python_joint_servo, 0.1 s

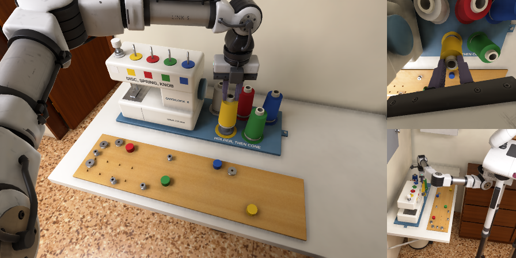R joints -44 99 97 92 -99 -83 -78, 788 -17 165, 0 0 -100, 51 -86 0, 24. Torso joints 656. Base. Camera 324 -201 588, 54 37 -76, 55 -83 -1
arm.servo_j([-0.768, 1.724, 1.690, 1.614, -1.720, -1.448, -1.368])
arm.gripper.move(0.024)
torso.move(0.656)
base.move(0.000, 0.000, 0.000)

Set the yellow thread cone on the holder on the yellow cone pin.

arm.servo_j([-0.767, 1.713, 1.697, 1.615, -1.708, -1.440, -1.369])
arm.gripper.move(0.019)
